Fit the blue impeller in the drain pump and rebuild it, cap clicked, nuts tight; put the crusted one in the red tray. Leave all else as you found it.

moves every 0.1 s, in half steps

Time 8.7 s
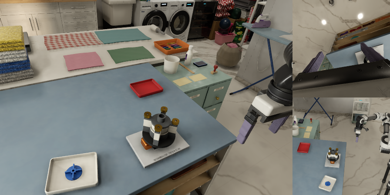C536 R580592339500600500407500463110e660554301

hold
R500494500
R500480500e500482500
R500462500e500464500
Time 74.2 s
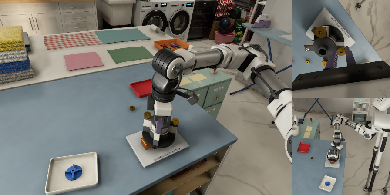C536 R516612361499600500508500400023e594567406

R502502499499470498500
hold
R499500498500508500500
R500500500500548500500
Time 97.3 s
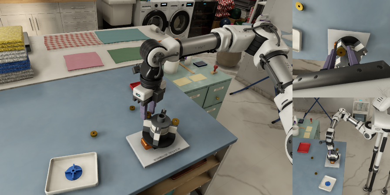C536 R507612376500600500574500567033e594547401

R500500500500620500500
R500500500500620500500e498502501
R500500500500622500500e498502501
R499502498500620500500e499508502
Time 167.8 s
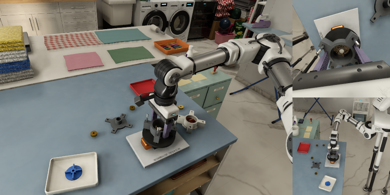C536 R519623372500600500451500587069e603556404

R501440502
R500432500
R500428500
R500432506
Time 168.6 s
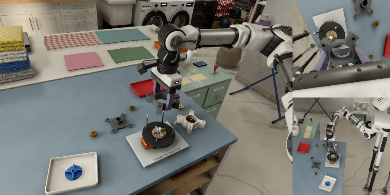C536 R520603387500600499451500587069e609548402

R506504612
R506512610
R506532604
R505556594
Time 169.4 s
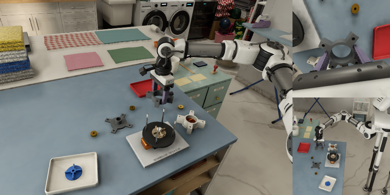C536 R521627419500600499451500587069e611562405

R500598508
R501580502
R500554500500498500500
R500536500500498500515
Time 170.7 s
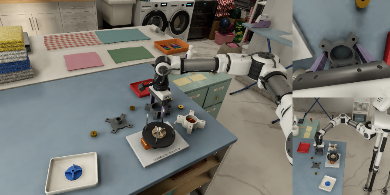C536 R521643420500600500450500587084e610573406

R499448498500500500460
R500416494500500500460
R500400484500500500460
R499392467500500500460
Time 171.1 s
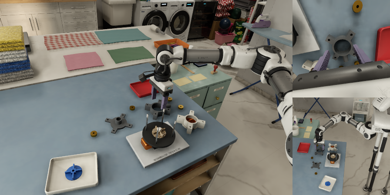C536 R521628419500600500450500587062e611565405

R496396449500502500467
R497410428
R496426412
R494446398
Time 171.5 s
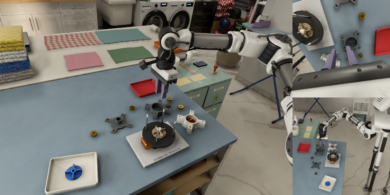C536 R520610405500600500451499587029e612554403

R494462390e489476497
R495478385
R494490388
R495498406
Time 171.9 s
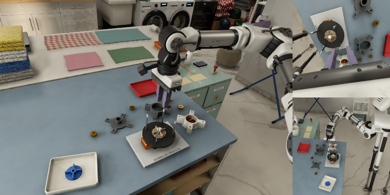C536 R520604382500600501451499587029e608549402

R497498430
R498500463
R500500485
hold
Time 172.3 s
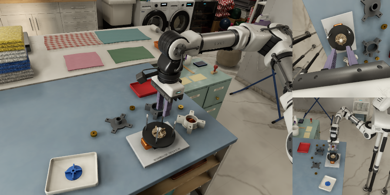C536 R519604373500600500451500587029e606548402

hold
R498518499
R497538497
R497556497500498500500
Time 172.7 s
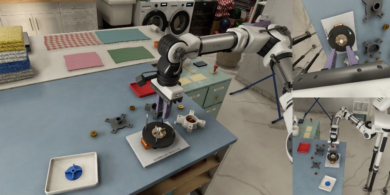C536 R519608372500600500451500587029e605549402

R500564500
R500566500
R502562499
R499550498
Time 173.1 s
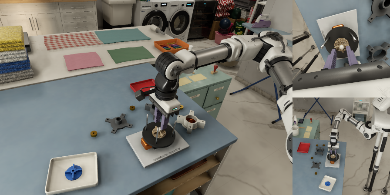C536 R519621372500600500450500587029e604555404

R500536500
R500520500
hold
hold
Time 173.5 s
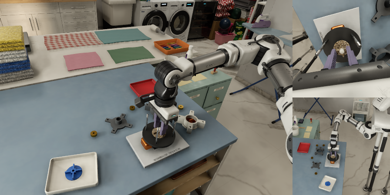C536 R519626372500600500450500587029e604557404

R500498500500500500470
hold
hold
hold
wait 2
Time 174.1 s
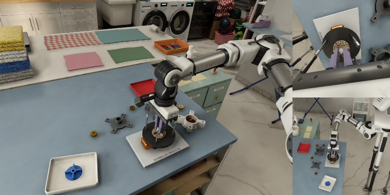C536 R519626373500600500450500587013e604557404

hold
hold
R501488498
R501474498
R502452499
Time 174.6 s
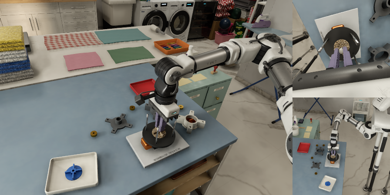C536 R519622372500600500450500587012e604556404

R500440500
R498428501
R495426505
R477440529
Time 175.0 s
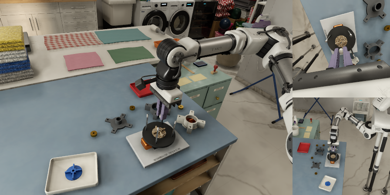C536 R519608373500600500450500587012e605550402

R453462555
R434484576
R427496587
R426502591
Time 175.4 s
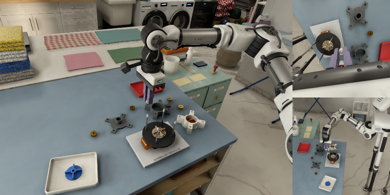C536 R507604386500600499450501587012e596549402

R424506592
R424514592
R424522592
R427536587
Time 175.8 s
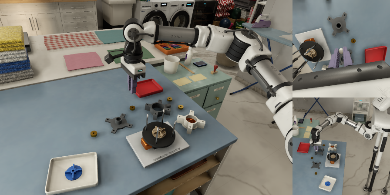C536 R492606404500600499450501587012e582553402

R431550581
R437568573
R447584564
R460600549
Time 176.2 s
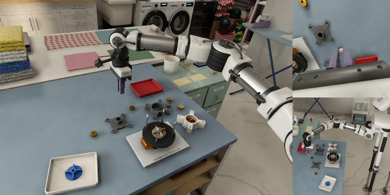C536 R479618419500600499450501587012e567562400

R470608535
R483602519502500499500
R493590510
R497564503
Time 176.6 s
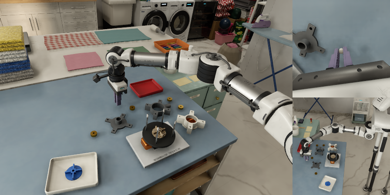C536 R474640425500600499450501587012e560573398

R500542500502500501514
R502520499
R502508499
hold
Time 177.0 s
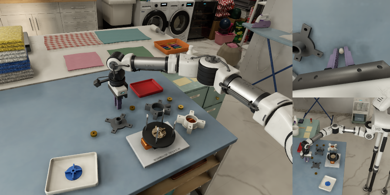C536 R474644424500600500450500587018e561576398

hold
hold
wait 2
R500478500
R500452500500500500538
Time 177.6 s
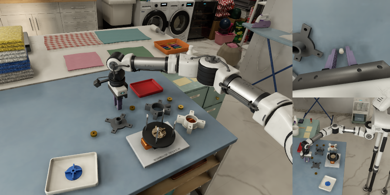C536 R474643424500600500450500587026e561575398

R503422495
R509408487
R519398478
R530402465
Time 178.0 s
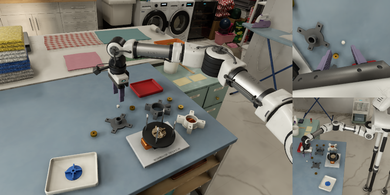C536 R476625422500600500450499587064e564566399

R542412451
R551426438
R561442429
R565456422
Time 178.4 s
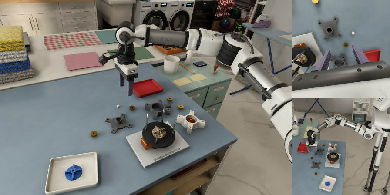C536 R486609410500600501450499587064e577556401

R571472418
R572482416
R571490414496500499500
R571496414
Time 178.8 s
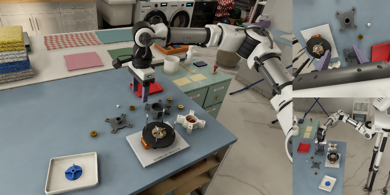C536 R501605393500600501450499587064e591550402

R571500414
R571502414
R563510422e548500499
R551524438
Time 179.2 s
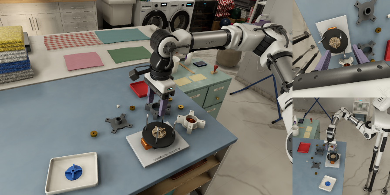C536 R514605378500600500450500587064e603548402

R529542463498500501500
R511552487
R501550496
R500540500
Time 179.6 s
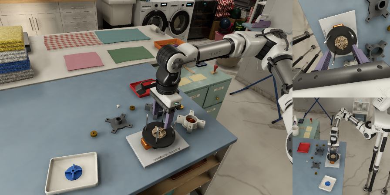C536 R519615372500600500450500587064e605552403

R500522500
R500508500
hold
hold
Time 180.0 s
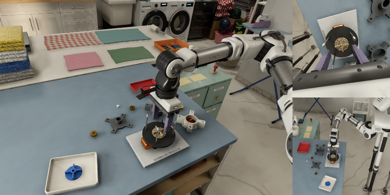C536 R519618372500600500450500587064e605553403

R498514501
R498530501
R500542500
R500544500
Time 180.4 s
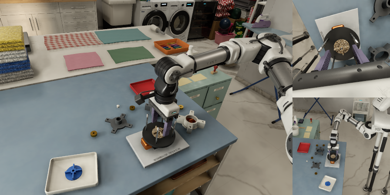C536 R519624372500600500450500587064e604556404

R500538500
R500530500
R500516500
hold
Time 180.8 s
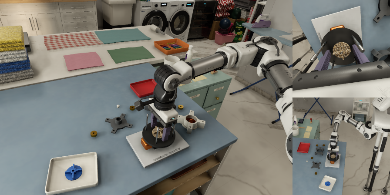C536 R519629372500600500450500587064e603559405

hold
R500498500502500499460
R500500500502500499460
R500500500500500500460
hold
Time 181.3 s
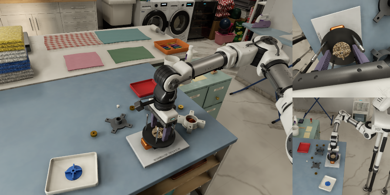C536 R519629372500600500450500587064e603558405

hold
R500500500500500500460
R501500498500500500490
R501500498500500500490
R501500498500500500490
hold
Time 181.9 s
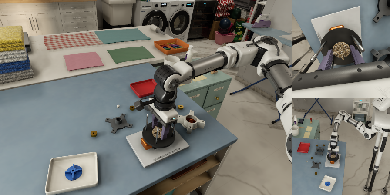C536 R519629372500600500450499587050e603558405

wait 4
R499488498
R499478498
R502466499
R502460499
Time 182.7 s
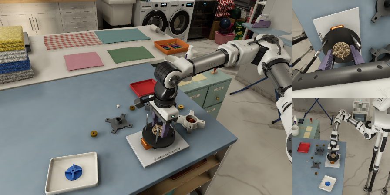C536 R519625372500600500450500587050e604556404

R500444500
R498432501
R498426501
R500430506
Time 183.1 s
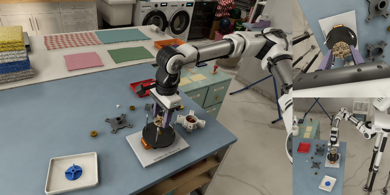C536 R519613372500600500450500587050e605550402

R499446534500510500500
R495464566499520498500
R492484591499524498500
R492496604500524500500
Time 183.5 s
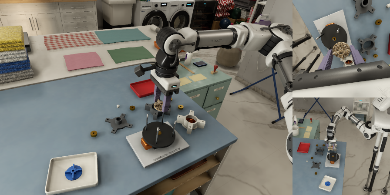C536 R518604383500600500460500592050e607547401

R491502608500524500500
R491500610502524499500
R491500608502524499500
R491502608502524501500
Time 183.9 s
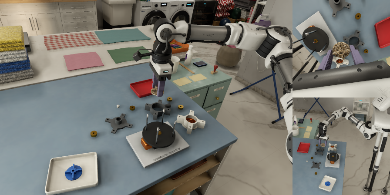C536 R516604406500600499476501597050e606549402

R491502608502526501500
R491504610502526499500
R489506609502524499500
R489512609502524499500
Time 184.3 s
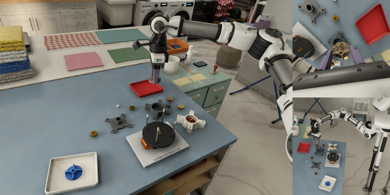C536 R514604428500600499494501600050e601552403

R490518607502524499500
R490528607502524499500
R491540600502524501500
R490554592502524501500
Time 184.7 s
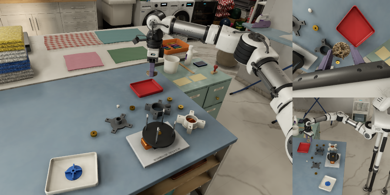C536 R512610449500600499511501599050e590557404

R493572572502524499500
R494582554502524499500
R496578530504524499500
R497560513502522499500
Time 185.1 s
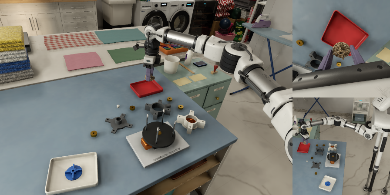C536 R511624461500600499528500596050e581566404

R499534502502516499500
hold
hold
hold
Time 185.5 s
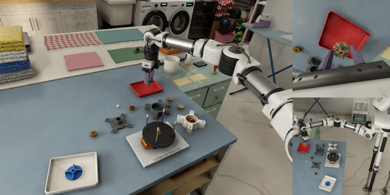C536 R511629462500600500535500594050e581568404

R499520498500534500500
R499540498501566502500
R499558498501566502500
R500558500500544500500
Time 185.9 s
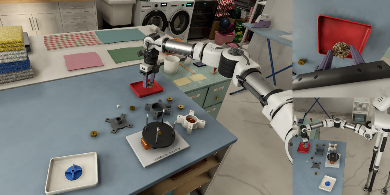C536 R510635461500600500563500577050e581571405

R499548498500522500500
R499532498500508500510
R500516500
hold
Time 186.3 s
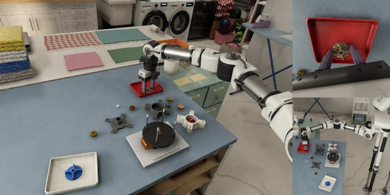C536 R510642461500600500571500571050e581575405

hold
hold
hold
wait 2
R498478494
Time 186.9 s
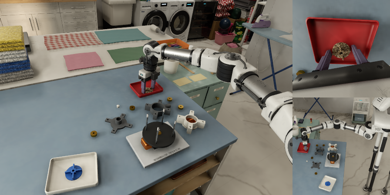C536 R510643461500600500571500571060e581575405

R491458484500498500500
R476454453500490500500
R460466422500482500500
R450478402500476500500
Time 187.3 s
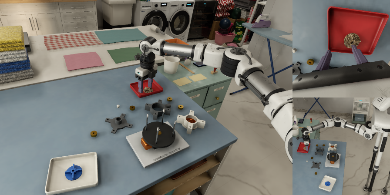C536 R506635452500600500566500575060e583570405

R446486397500476500500
R448492394498476501500
R448494394498476501500
R446498395498476501500
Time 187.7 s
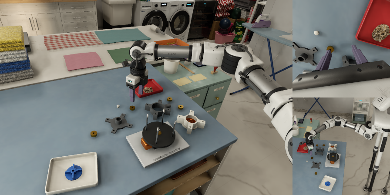C536 R494633428500600500550500586060e582566404

R446500395500476500500
R446500395500476500500
R448500394498476501500
R448500394498476501500
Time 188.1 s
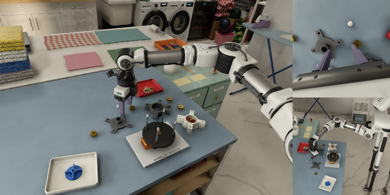C536 R484633407500600500535500594060e575565403

R448500394500476500500
R446498395500474500500
R446500395500476500500
R446500397500476500500
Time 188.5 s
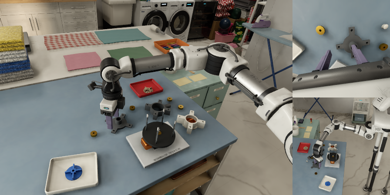C536 R473633385500600500518500598060e564565399

R448500394500476500500
R448500394498476501500
R448500394498476501500
R446500397500476500500
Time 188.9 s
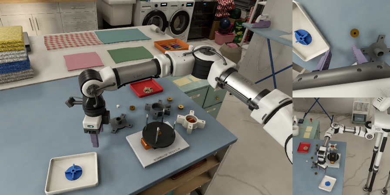C536 R463633363500600500501500600060e550565392

R446500397500476500500
R448500396500476500500
R451500399500476500500
R458500416500476500500
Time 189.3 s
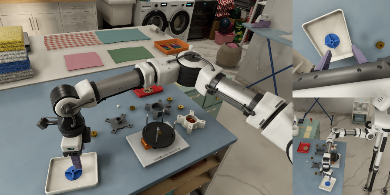C536 R452633342500600500484500599060e536566381

R469502440500478500500
R483500469498486501500
R495500489
R500500500501498502500
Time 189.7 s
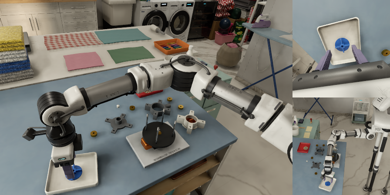C536 R449633336500600500476501597060e531567375

hold
R500500500500500500500
hold
R501502502
